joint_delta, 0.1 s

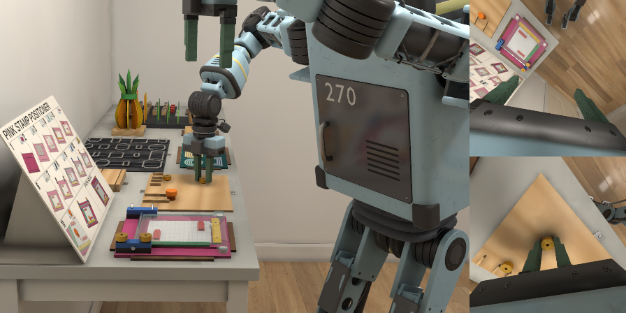R joints 84 110 -118 124 67 -51 -8, 153 -517 844, 0 0 -100, -48 88 0, 24. L joints 112 0 -68 76 95 -114 79, 430 -43 1228, 0 0 -100, 0 100 0, 110. Torso joints 499. Base. Camera 979 879 1325, -54 -81 -25, -84 55 4

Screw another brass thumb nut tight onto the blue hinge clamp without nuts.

R499503504502502497498494 B500500500
